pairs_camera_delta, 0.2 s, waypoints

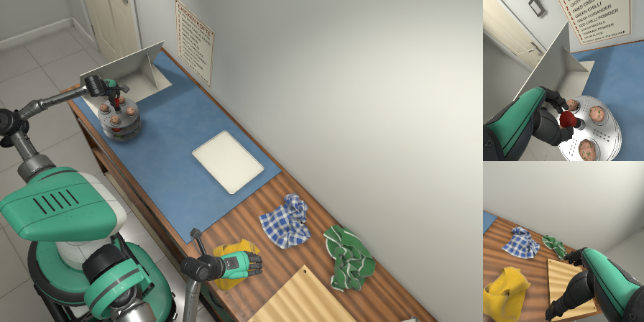R -7 329 1036, 10 46 88, 95 -29 4, 96, tips 15 -12 123, 21 106 124, 4 106 125, -13 107 122, -28 104 102. L -546 -263 1402, -12 50 86, 4 86 -50, 34, tips 15 -23 125, 24 -71 125, 6 -71 126, -10 -40 66, -21 -40 59. Base. Camera 1354, 13 -51 -85

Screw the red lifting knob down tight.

R: position x=+0 y=+0 z=-1 thumb thumb_x=+0 thumb_y=+0 thumb_z=+0 | L: position x=-1 y=+0 z=+0 rotation rx=-0.2 ry=+0.1 rz=+0.5 grip=-7 thumb thumb_x=+0 thumb_y=-3 thumb_z=+0 index index_x=+0 index_y=+3 index_z=+0 middle middle_x=+0 middle_y=+3 middle_z=+0 ring ring_x=+0 ring_y=+0 ring_z=+0 little little_x=+0 little_y=+0 little_z=+0 | base forward=+0 left=+0 turn_left=+0.0
